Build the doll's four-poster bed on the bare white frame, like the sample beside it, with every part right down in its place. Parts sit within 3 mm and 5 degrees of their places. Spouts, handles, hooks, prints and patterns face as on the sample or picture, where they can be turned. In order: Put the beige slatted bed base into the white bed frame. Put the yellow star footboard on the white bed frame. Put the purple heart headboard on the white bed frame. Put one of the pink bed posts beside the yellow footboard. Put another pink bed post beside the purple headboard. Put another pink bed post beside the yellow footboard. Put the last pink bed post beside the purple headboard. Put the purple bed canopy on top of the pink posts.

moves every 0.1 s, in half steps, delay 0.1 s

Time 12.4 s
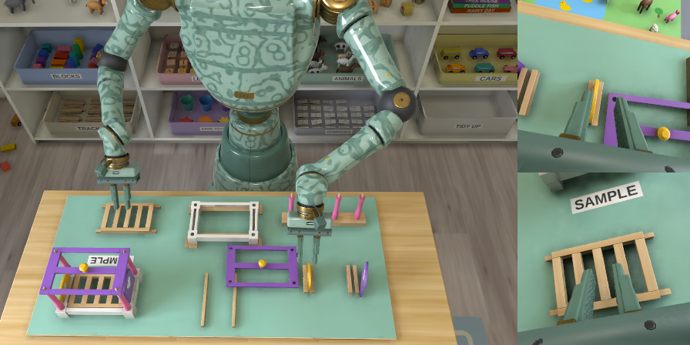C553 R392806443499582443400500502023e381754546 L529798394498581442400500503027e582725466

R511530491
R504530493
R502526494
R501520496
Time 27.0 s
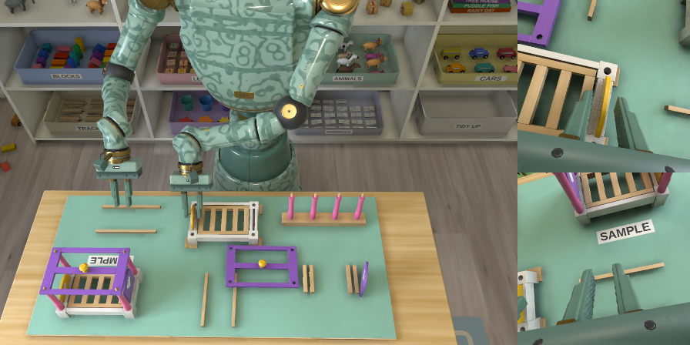C553 R399787433499582442400500502023e387757534 L450805435502582442400502499028e518740474

L524438511
L552438498500502500500
L577444484500504500500
L590456473
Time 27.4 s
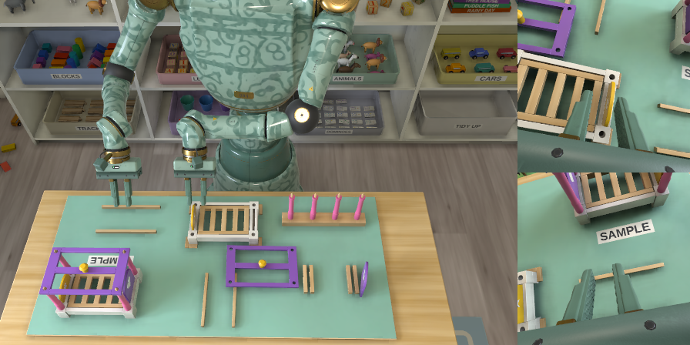C553 R399787433499582442400500502023e387757534 L455793437501582442400501501028e526740471

L596468466501504498500
L599476463501504498500
L600484461501504498500
L600486459501504498500
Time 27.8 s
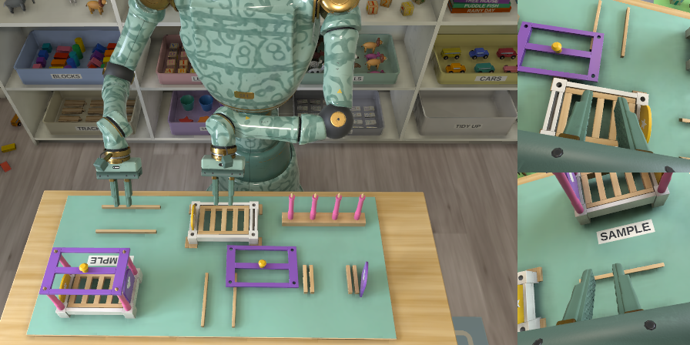C553 R399787433499582442400500502023e387757534 L476785430499582442400501504028e547738465

L598490458501506498500
L598492460500506500500
L598494458500506500500
L596498458501506498500
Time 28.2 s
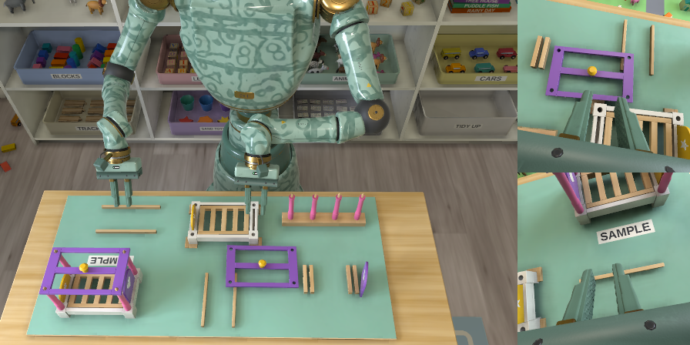C553 R399787433499582442400500502023e387757534 L498782421496582443400501508028e570732465

L596500458502506499500
L596500458502504501500
L598504454500504500500
L595508455500506500500
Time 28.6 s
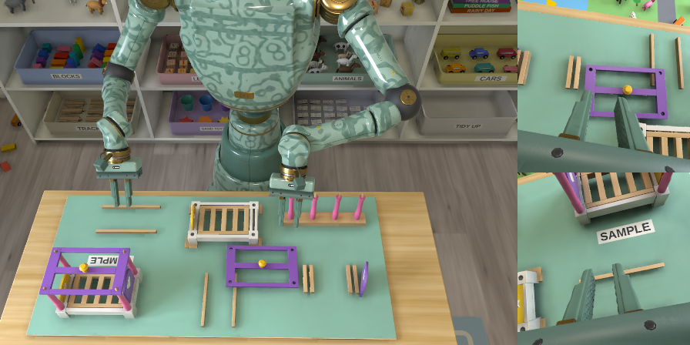C553 R399787433499582442400500502023e387757534 L519782411494582444401501512028e587725470

L595508455501506498500
L595510457501506498500
L595516455500504500500
L593520455500504500500
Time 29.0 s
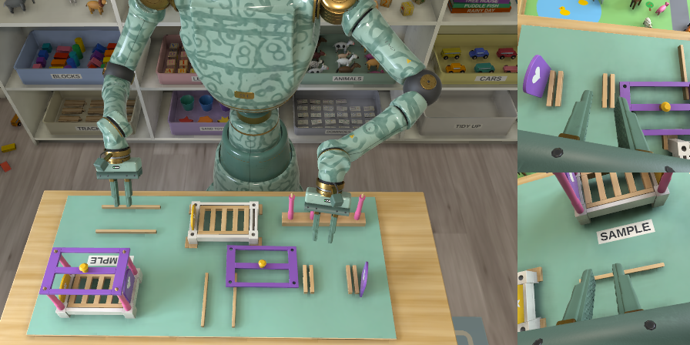C553 R399787433499582442400500502023e387757534 L543784400492582444401502517028e600718476

L589526456500504500500
L582534458500504500500
L566538464
L542538476
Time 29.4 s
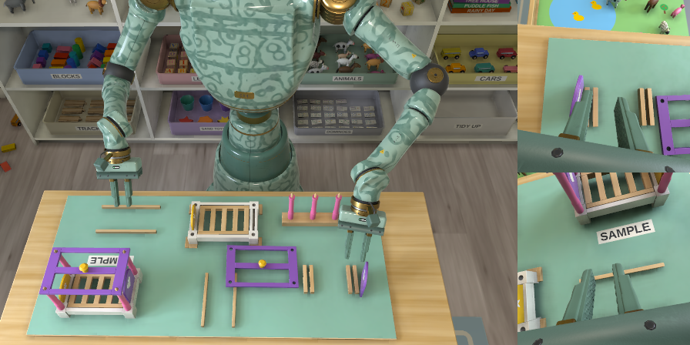C553 R399787433499582442400500502023e387757534 L561790391490582444402501519028e601717478

L518528488
L505512497
hold
hold
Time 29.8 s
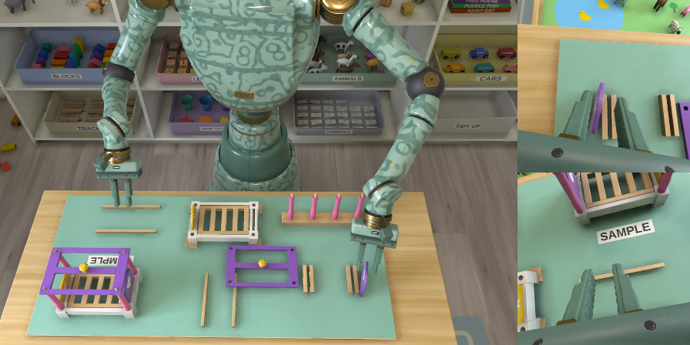C553 R399787433499582442400500502023e387758534 L567796388490582444402501520028e600719477

hold
L500494508
L503488513501498498500
L501490511
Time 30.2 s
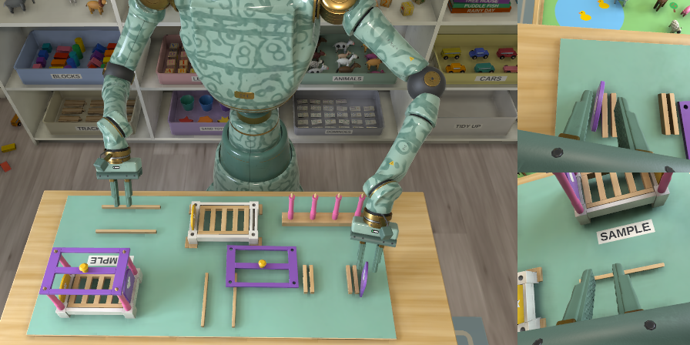C553 R399787433499582442400500502023e387758534 L567795389490582444402501520028e600719477

L499496504500498500500
hold
hold
L502518499
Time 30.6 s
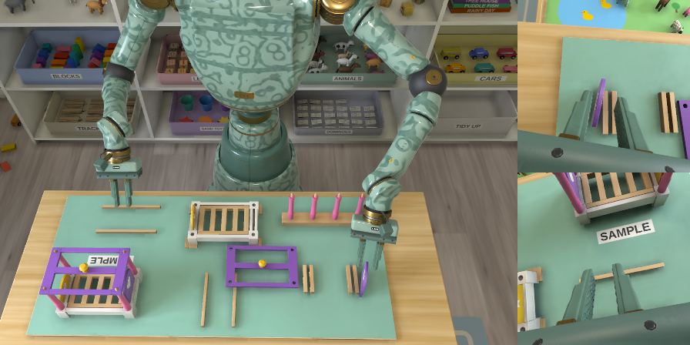C553 R399787433499582442400500502023e387758534 L567794390491583444402502518028e601718478

L503536497
L500542494
L500542494
L500536494
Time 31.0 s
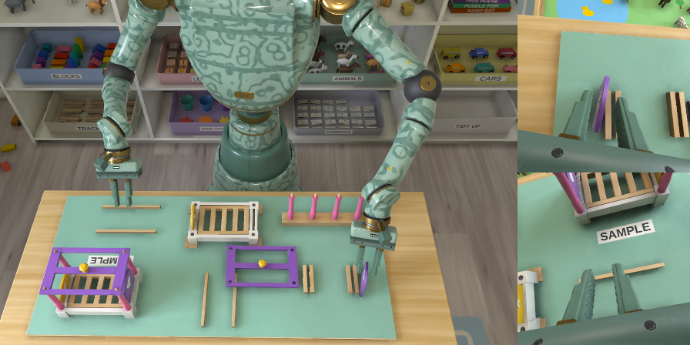C553 R399787433499582442400500502023e387758534 L567803388491583444402502518028e597723476

L500530494
L499526496
L499520498
L501510498
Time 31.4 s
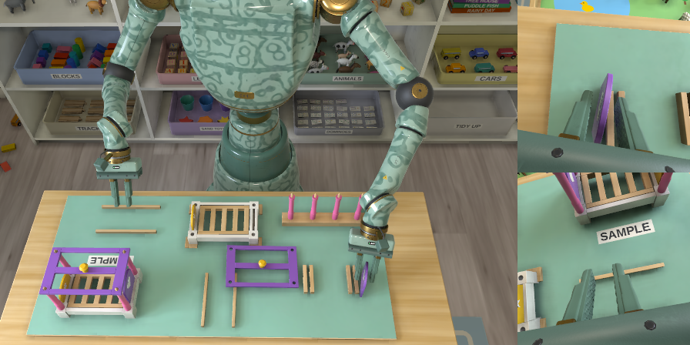C553 R399787433499582442400500502023e387758534 L567809387491583444402502518028e594725475

hold
hold
L500498500499500502472
hold
hold
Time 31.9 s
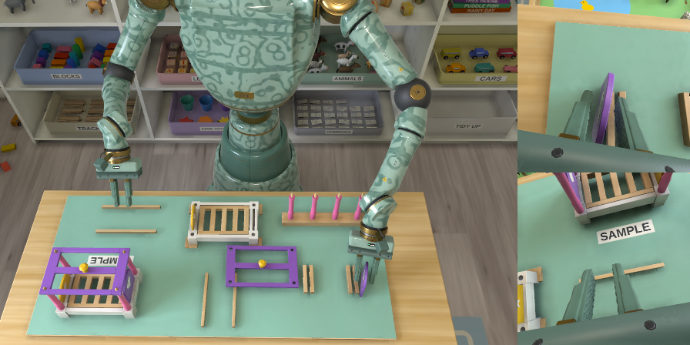C553 R399787433499582442400500502023e387758534 L567810387491582444402501518022e593726475

hold
hold
hold
L500480500
L497460503
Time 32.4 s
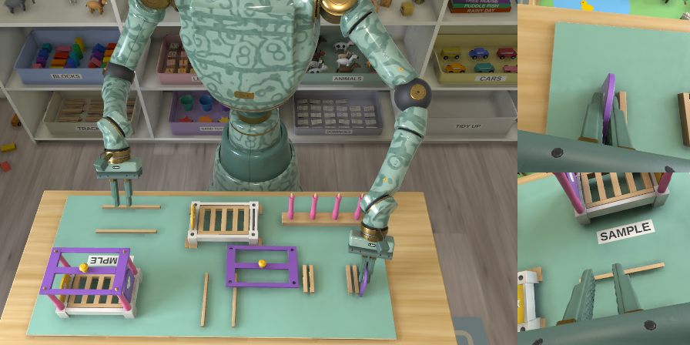C553 R399787433499582442400500502023e387758534 L567809387491582444402501518005e593726475

L484446512
L469444523500498500500
L445448535500496500500
L425458546500494500500
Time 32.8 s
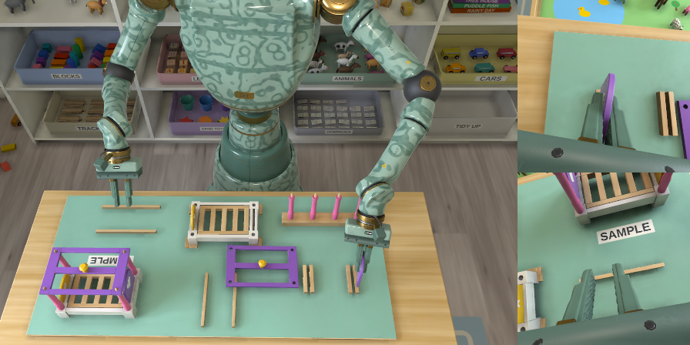C553 R399787433499582442400500502023e387757534 L562798390491582444401501517005e598721477

L415468553500494500500
L412476555498494499500
L412484557500492500500
L411488554500492500500e469518483
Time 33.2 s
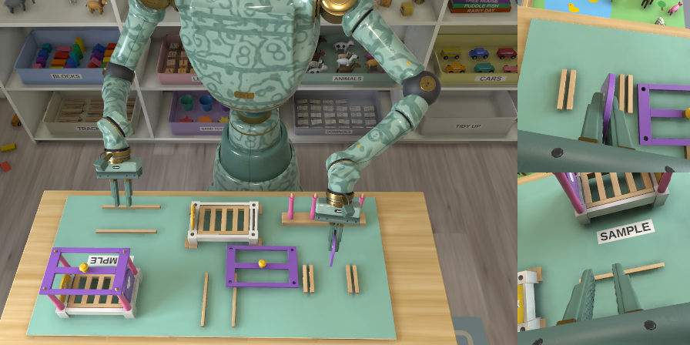C553 R399787433499582442400500502023e387757534 L543792402495582443401502512005e598722477

L411490554500492500500
L412494555499492502500
L412498557499492502500
L410502556500492500500
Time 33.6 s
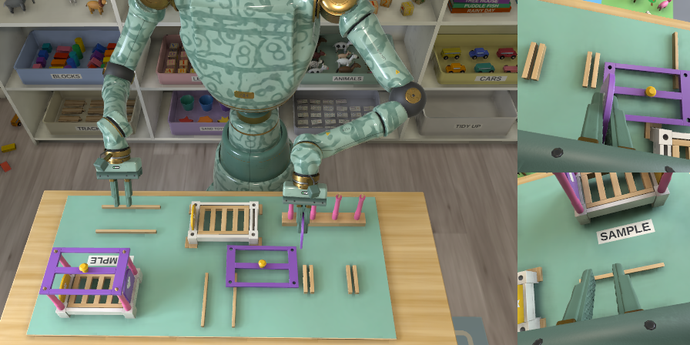C553 R399787433499582442400500502023e388757534 L524790414498582443400502506005e590728474

L411506554500492500500
L412510555500494500500
L417518552500496500500
L423526547500496500500
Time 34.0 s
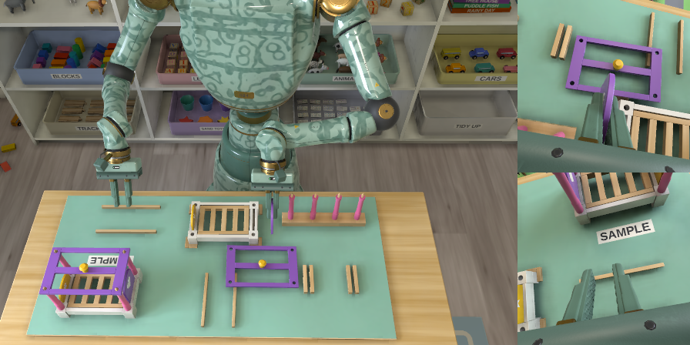C553 R399787433499582442400500502023e388757534 L502793427501582443400502501005e570740471

L445528533
L468530520
L487520509
hold
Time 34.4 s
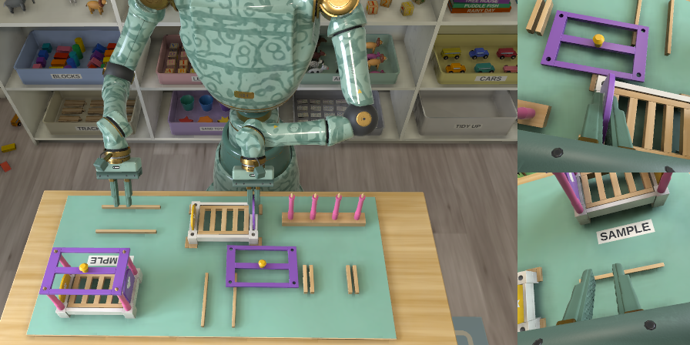C553 R399787433499582442400500502023e388757534 L493799432502582443400503500005e563744473

hold
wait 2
L499500504501500502500
L500504508
L500510506499500502500
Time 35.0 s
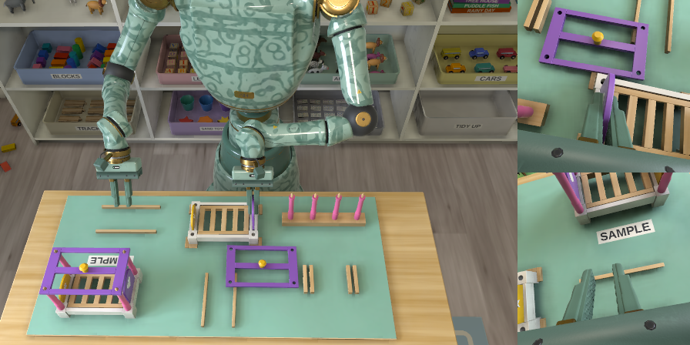C553 R399787433499582442400500502023e388757534 L493799433501582443400502500005e562745473

L499512502
L500514500
L500516500
L500514500
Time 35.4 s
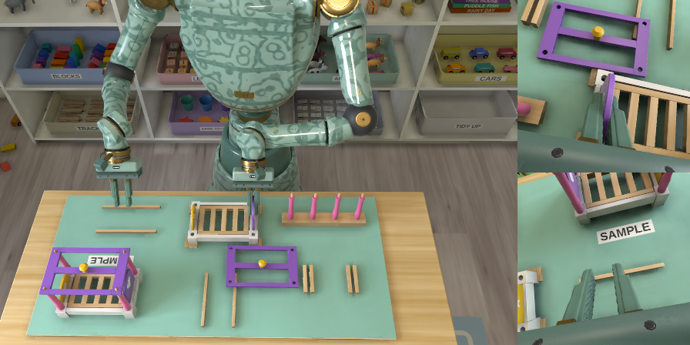C553 R399787433499582442400500502023e388757534 L493802433501582443400501500005e562746474

L499512502
L499510502
L500506500
L500502500
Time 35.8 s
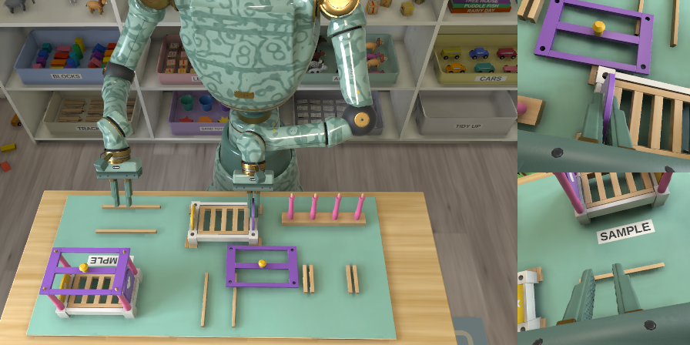C553 R399787433499582442400500502023e388757534 L493805433501582443400501500005e562746474

hold
hold
L500500500500500500523
hold
hold
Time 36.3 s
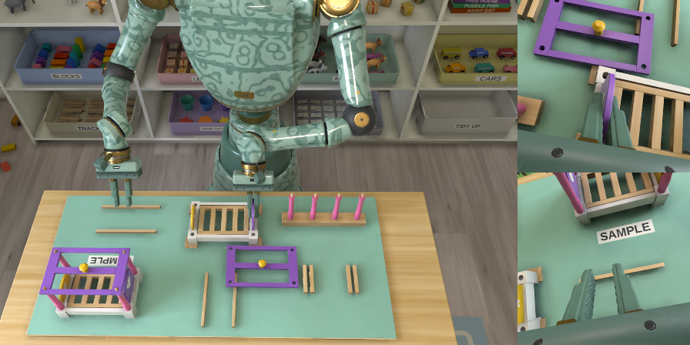C553 R399787433499582442400500502023e388757534 L493805433501582443400501500020e562746474

hold
L501488504
L502468509
L503452513e508492492
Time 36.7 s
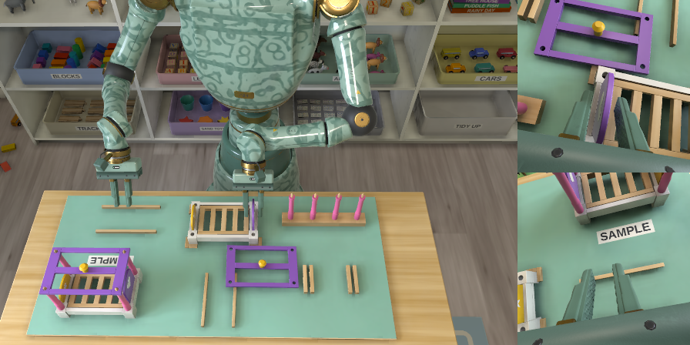C553 R399787433499582442400500502023e388757534 L493803434501582443400501500028e562746474

L502442515e509490490
L509434519500498500505
L524426527502498501500
L544440535
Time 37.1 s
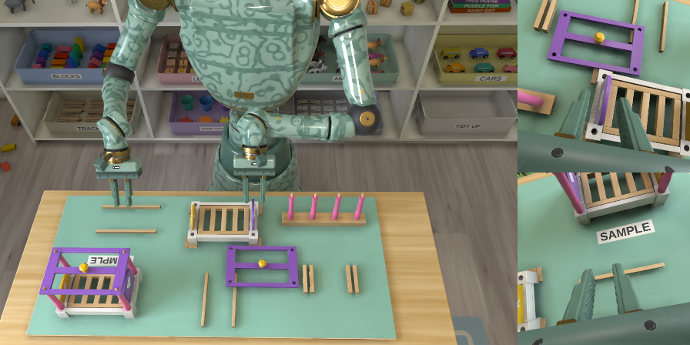C553 R399787433499582442400500502023e387758534 L494790438501582443400501500033e565745473

L568470539502500499500
L584504535
L588534528502498499500
L573548520504498499500
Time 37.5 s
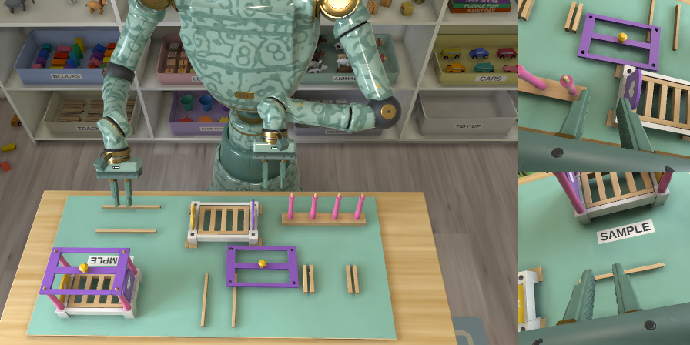C553 R399787433499582442400500502023e387758534 L512787446501583445400501499033e583741479

L547546509502500499500
L527532501
L511514499
L502502501
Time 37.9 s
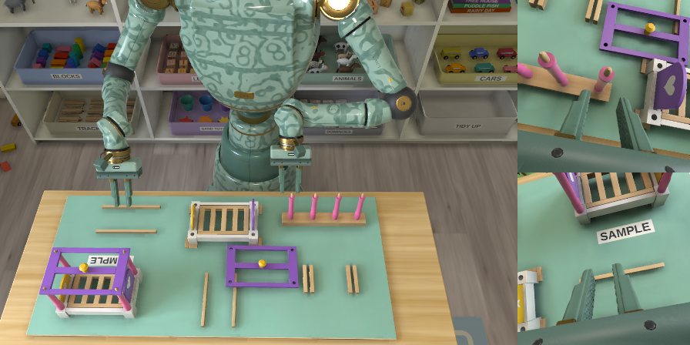C553 R399787433499582442400500502023e387758534 L519794447502584445400502499033e589740482

hold
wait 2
L504516486
L505532472501500498500
L504536470
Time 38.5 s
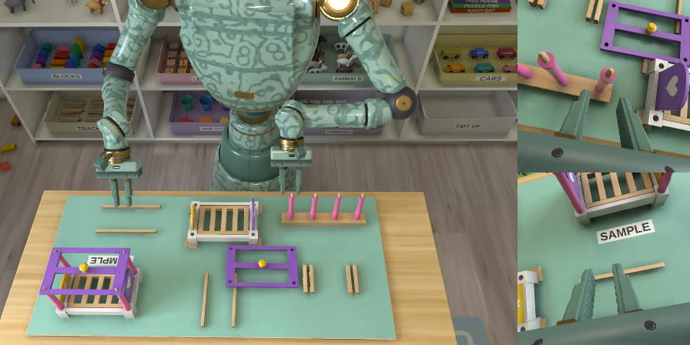C553 R399787433499582442400500502023e387758534 L520796446502584445400502499033e589740482

L502532471
L501526475
L501518482
L501508490
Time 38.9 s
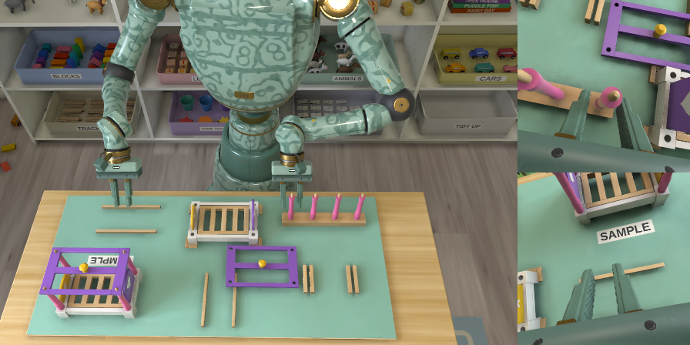C553 R399787433499582442400500502023e387758534 L520803439503584446400502499033e587740481

hold
hold
L499500502500500500467
hold
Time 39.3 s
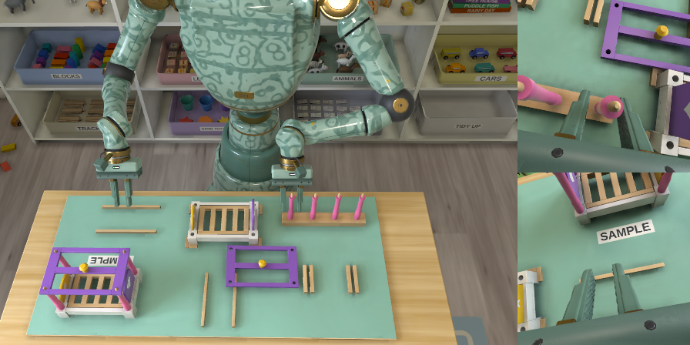C553 R399787433499582442400500502023e387758534 L520804438502584446400502499033e587740481

hold
hold
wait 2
L500480500
L500458500
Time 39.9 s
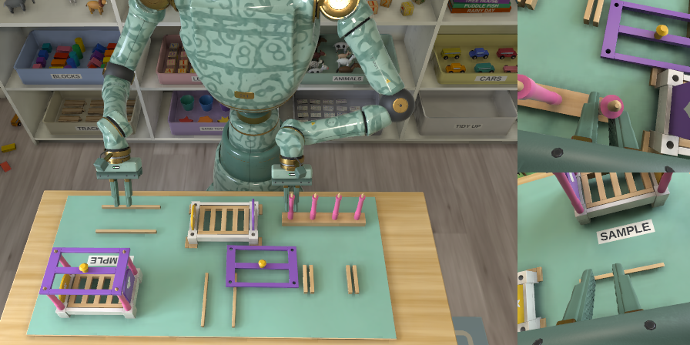C553 R399787433499582442400500502023e387758534 L520804438502584446400502499013e587740481

L495440495
L489428489
L471422476
L452424464
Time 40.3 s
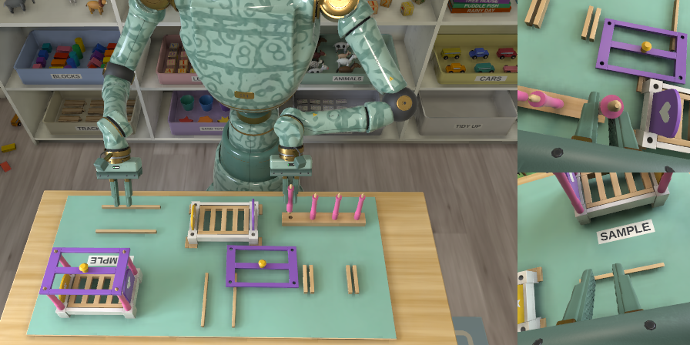C553 R399787433499582442400500502023e387758534 L518790436502584446400502499013e587737478

L433436457
L419450453
L413462455498500499500
L407474460
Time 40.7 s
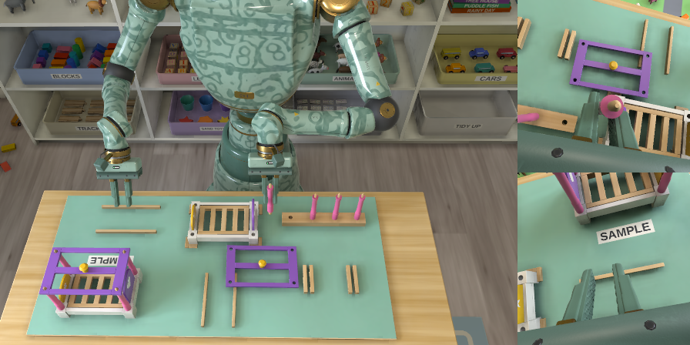C553 R399787433499582442400500502023e387758534 L502777426502584446400502499013e574735468

L401484467
L397494474
L395506482
L395516490
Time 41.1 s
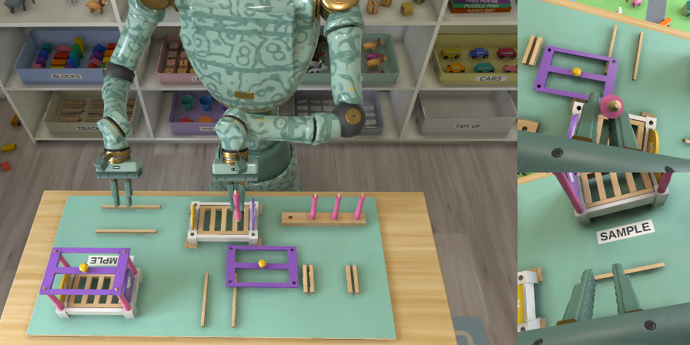C553 R399787433499582442400500502023e388758534 L480775419503584446400503499013e551734462

L399524499
L403536507
L413548514
L429558518
